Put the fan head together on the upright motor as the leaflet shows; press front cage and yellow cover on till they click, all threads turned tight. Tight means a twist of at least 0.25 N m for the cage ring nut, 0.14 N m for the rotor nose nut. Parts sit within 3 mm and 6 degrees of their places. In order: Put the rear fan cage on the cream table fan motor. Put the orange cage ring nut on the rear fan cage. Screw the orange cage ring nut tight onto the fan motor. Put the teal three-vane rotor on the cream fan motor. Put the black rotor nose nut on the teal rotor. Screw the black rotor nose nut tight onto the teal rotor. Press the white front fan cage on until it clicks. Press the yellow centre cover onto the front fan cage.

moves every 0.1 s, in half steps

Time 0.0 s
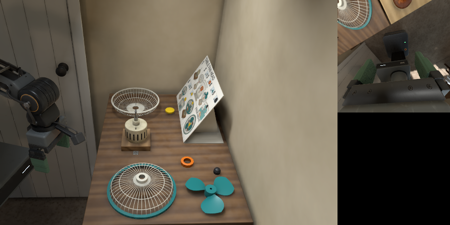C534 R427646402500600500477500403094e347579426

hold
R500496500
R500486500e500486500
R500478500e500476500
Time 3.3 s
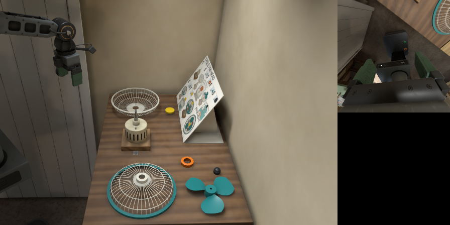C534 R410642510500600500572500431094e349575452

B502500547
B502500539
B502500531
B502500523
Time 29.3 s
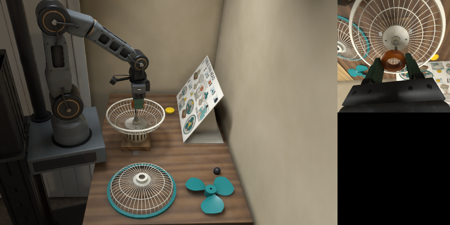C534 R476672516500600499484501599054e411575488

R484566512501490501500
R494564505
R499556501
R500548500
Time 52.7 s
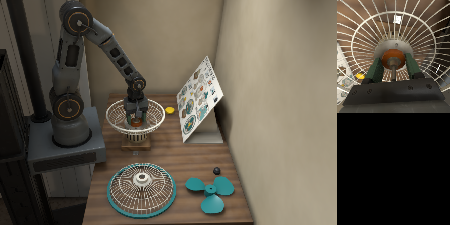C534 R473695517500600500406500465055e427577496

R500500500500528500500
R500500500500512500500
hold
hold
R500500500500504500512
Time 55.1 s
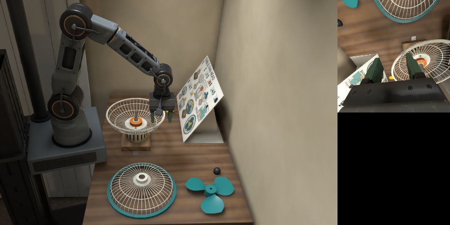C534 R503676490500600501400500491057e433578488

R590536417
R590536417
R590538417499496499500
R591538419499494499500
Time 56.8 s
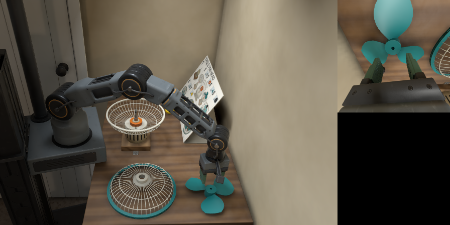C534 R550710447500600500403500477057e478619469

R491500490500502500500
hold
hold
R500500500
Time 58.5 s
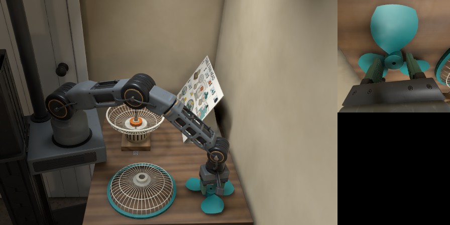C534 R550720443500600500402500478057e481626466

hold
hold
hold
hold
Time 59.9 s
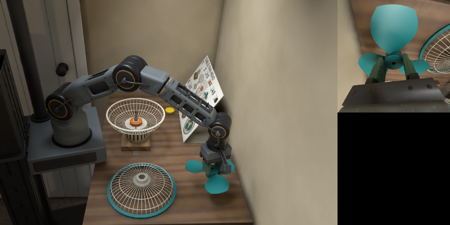C534 R548692446501600500409501458042e474611469

R452410569500450500500
R440434588500446500500
R432450598500442503500
R428458602500440503500
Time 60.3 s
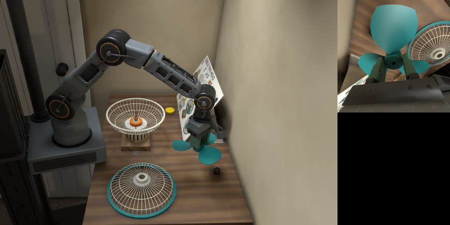C534 R535678466501600499434500425042e461593478

R422464599501440501500
R416466594501440501500
R409468587501438501500
R403472581500438500500
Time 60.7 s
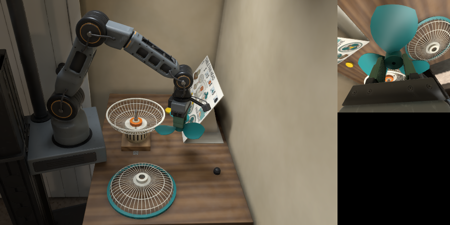C534 R519671484501600500469500405042e443582487

R398474578500438500500
R395474575500436503500
R394474574500432503500
R394474574501430501500
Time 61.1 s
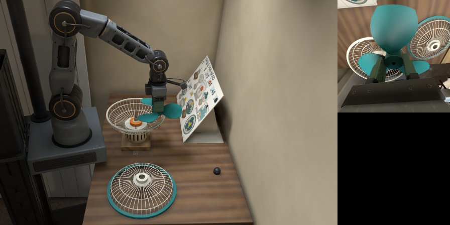C534 R493665502502600500524499403042e421575489

R394478574501428501500
R398486570501426501500
R421516553501436501500
R449546536500450503500
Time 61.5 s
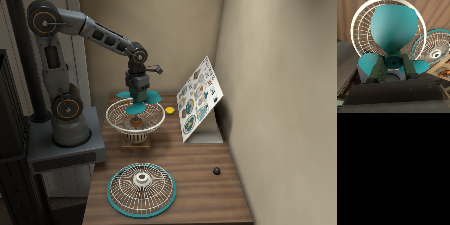C534 R475664515502600501564499423042e405575485

R477550519500472503500
R493536507
R499518501
hold
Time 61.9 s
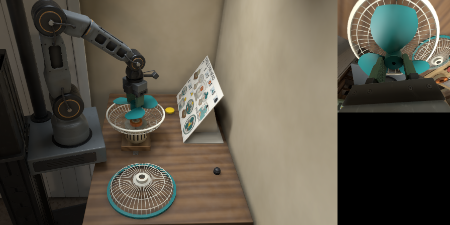C534 R472672517500600501573500432042e408575487

hold
hold
R500500500
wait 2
R500500500
R501504501
R503508503
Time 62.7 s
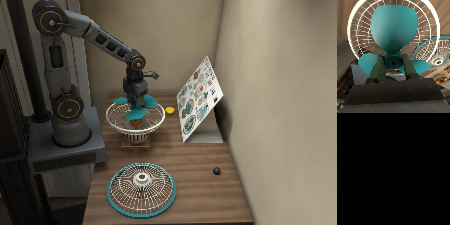C534 R473673517500600501573500432042e409575487

R503508500
R501508499
R500510500
R500510500
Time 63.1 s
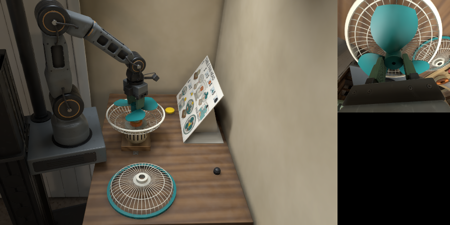C534 R473675517500600501573500432042e410575488

R500510500
R500510500
R500510500
R500508500
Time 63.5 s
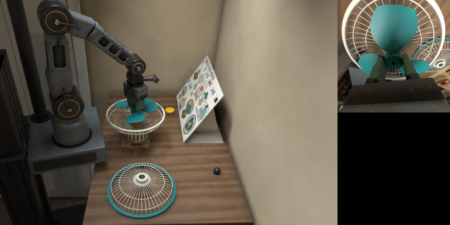C534 R473677517500600501573500432042e412575488

R500508500
R500510500
R500510500
R500510500
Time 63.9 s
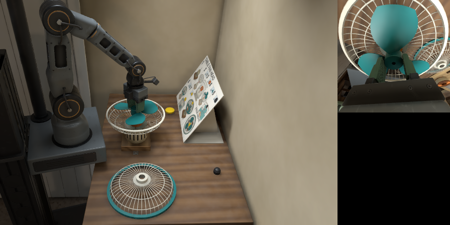C534 R473679517500600501573500432042e413575489

R500510500
R500510500
R500508500
R500508500
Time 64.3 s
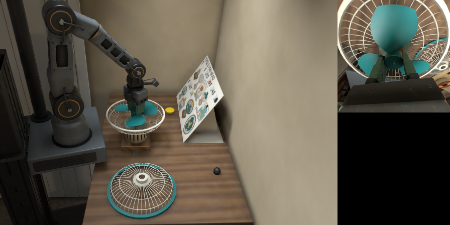C534 R473682517500600501573500432042e415575490

R500510500
R500510500
R500510500
R500510500
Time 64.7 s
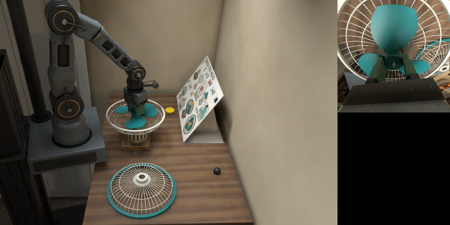C534 R473684517500600501573500432042e417575491

R500510500
R500508500
R500500500
hold
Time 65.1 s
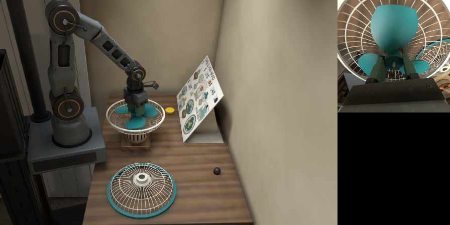C534 R473684517500600501573500432042e417575491

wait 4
R500500500500500500511
hold
hold
hold
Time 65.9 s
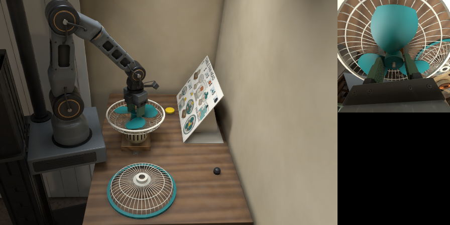C534 R473684517501600501573500432053e417575491

hold
hold
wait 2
R500478500
R501450499500500500493
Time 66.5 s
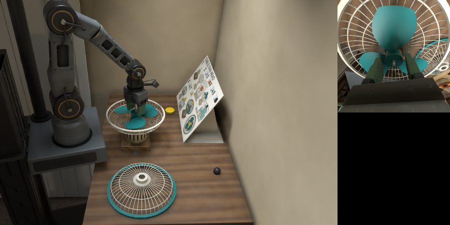C534 R473681517500600501573500432053e416575490

R513420491501502499500
R533408480500506500500
R567442463499514501500
R595490450500520500500
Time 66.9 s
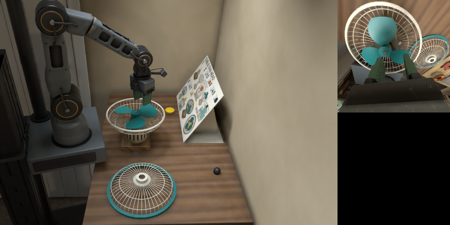C534 R483666512501600501568500427046e411575488

R608526443500522500500
R607542442499518501500
R607546442499514499500
R607546442499512499500
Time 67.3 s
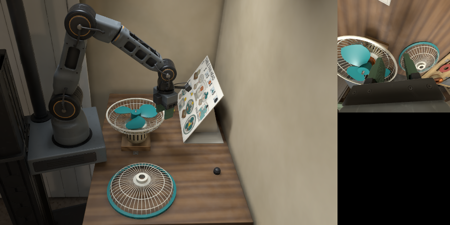C534 R506675499500600501558501419046e432578491

R607546442499510499500
R607548442499508499500
R606548443499506499500
R606548443499506499500
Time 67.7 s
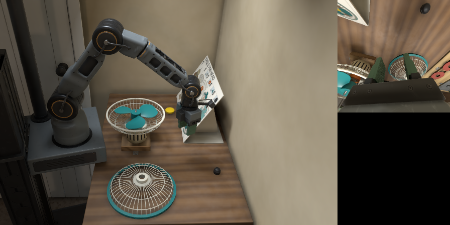C534 R529685487500600500554500416046e455588488

R607548442
R607550442
R603558443
R593566450
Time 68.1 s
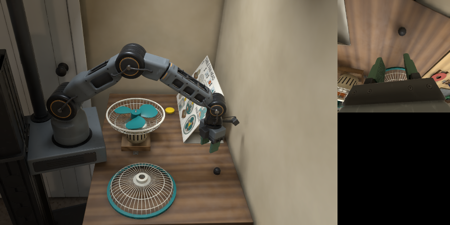C534 R552696474500600500553500415046e474607483

R565578464
R536584480499498499500
R514568492
R506544497
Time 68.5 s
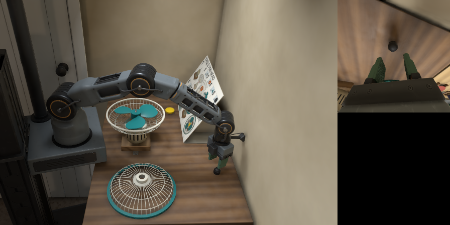C534 R559711471500600500553500416046e483623480

R501520499
R500508500
R500502500500498500500
hold
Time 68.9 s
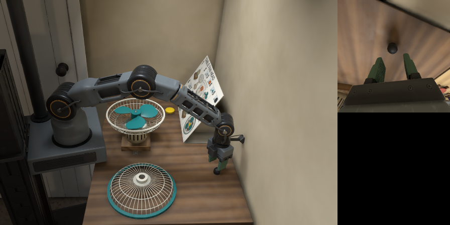C534 R559713471500600500554500416046e483625480

hold
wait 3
R505516506
R511534509
R511546509
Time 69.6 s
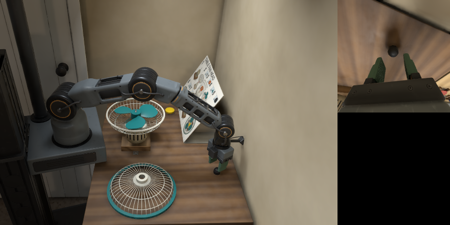C534 R560717472500600500554500416046e485628480

R508550506
R506540503
R501524501
R500510500
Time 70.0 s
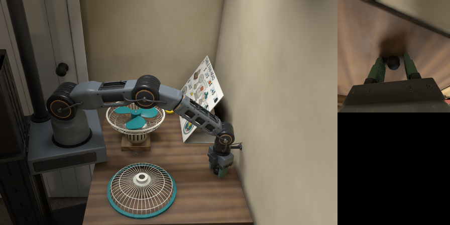C534 R561725473500600500554500416046e487635481

R500502500
hold
R500498500500500500476
hold
R500500500
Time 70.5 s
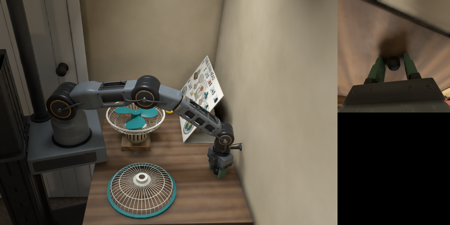C534 R561725473500600500554500416046e487635481

hold
hold
hold
hold
hold
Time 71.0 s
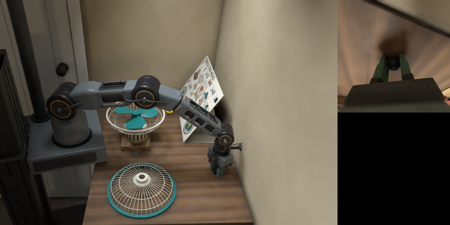C534 R561725473500600500554500416028e487635481

R500478500
R500452500500502500500
R499420501
R494398503
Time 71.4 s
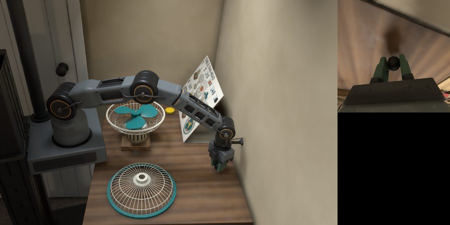C534 R561715473500600500553500415028e485629481

R481388509
R464394517500494500500
R438414530500466500500
R416436542501436501500
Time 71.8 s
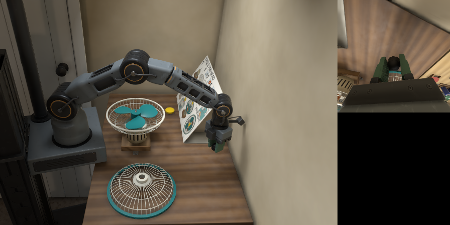C534 R553693476501600500562499422028e475609483

R403456549500418503500
R399468550499410501500
R396472550499406501500
R395472551500406503500
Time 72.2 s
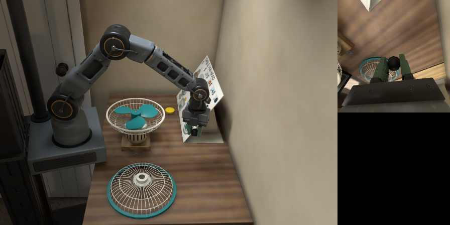C534 R532684487501600500597499476028e458591488

R396474552500404503500
R396474552500402503500
R395474551501402501500
R396474550501400501500
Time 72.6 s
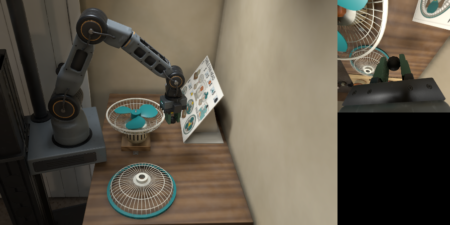C534 R509678499501600500588499547028e439580491

R399474550499398501500
R399474550499398501500
R400474548500396503500
R405476547500398503500
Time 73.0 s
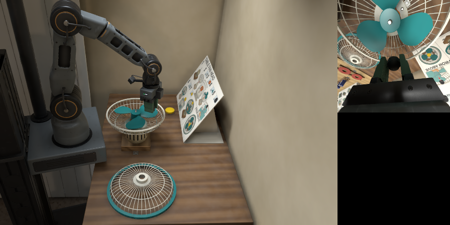C534 R487672510501600500530500595028e418575490

R416484542501412501500
R431496534501430501500
R461512520500462503500
R488522508
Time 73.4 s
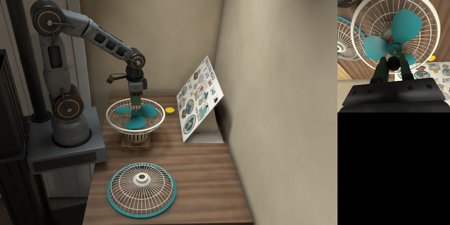C534 R472671517501600500481500598028e408575486

R500516503501498501500
hold
hold
hold
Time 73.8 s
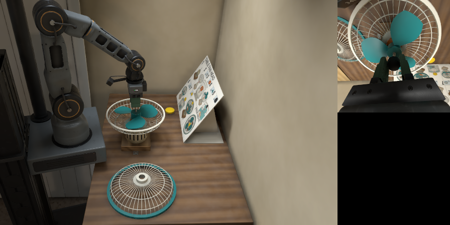C534 R472673517500600500480500598028e409575487

hold
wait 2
R503502500
R503504500
R501508501
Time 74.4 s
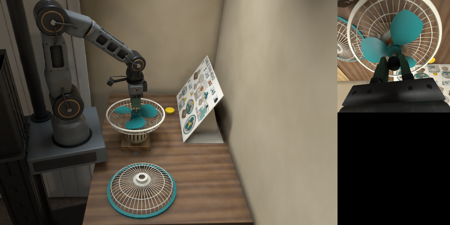C534 R473674517500600500480500598028e410575487

R501510501
R500510500
R500508500
R500508500
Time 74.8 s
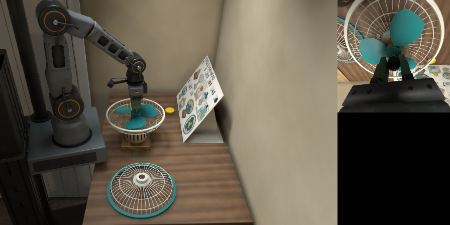C534 R473676517500600500480500598028e411575488

R500510500
R500510500
R500510500
R500510500
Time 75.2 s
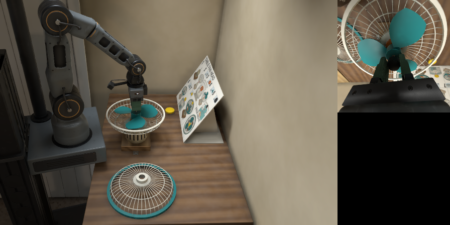C534 R473678517500600500480500598028e413575489

R500510500
R500508500
R500508500
R501510499
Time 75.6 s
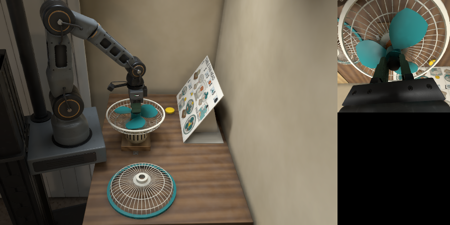C534 R473680517500600500480500598028e414575490

R501510499
R503506500
R500500500
hold
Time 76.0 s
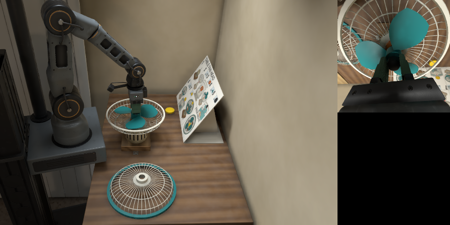C534 R473681517500600500480500598028e415575490

hold
hold
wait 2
R500500500499550499505
R499500499499600499500
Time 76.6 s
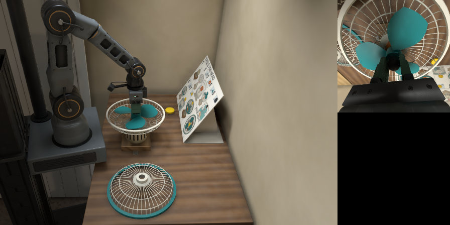C534 R473681517500600500495500600028e414575490

R499500499500614500500
R499500499500610500500
R499500499500584500500
R499500499500554500500
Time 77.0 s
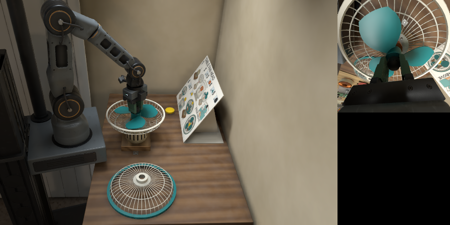C534 R473681517501600500566500575028e414575490

R499500499500542500500
R499500499500540500500
R499500499500538500500
R499500499500544500500
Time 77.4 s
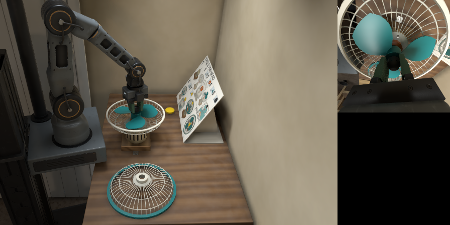C534 R473681517500600500586500551028e415575490

R499500499500572500500
R499500499500600500500
R499500499501614499500
R500500497501616499500
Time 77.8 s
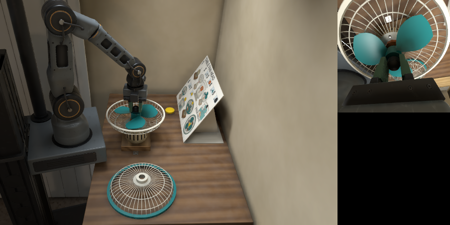C534 R473681517500600500599500485028e415575490

R500500497500616500500
R499500496500612500500
R499500496500584500500
R497500497500556500500
